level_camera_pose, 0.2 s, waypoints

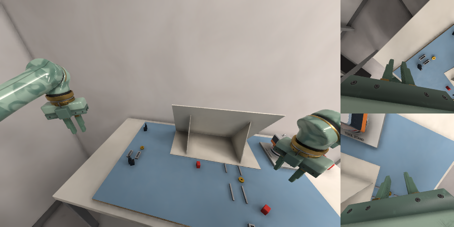R 411 390 240, 7 100 2, 38 0 -93, 36. L -363 286 353, 0 100 0, 93 0 38, 20. Base. Head -8 31. Camera 495, 0 52 86, 100 0 0
R603598310507600502538500407036 L409571338500600500593500538020 B500500500 E500500

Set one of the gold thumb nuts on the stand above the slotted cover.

R590601310503600503574500433036 L409572338
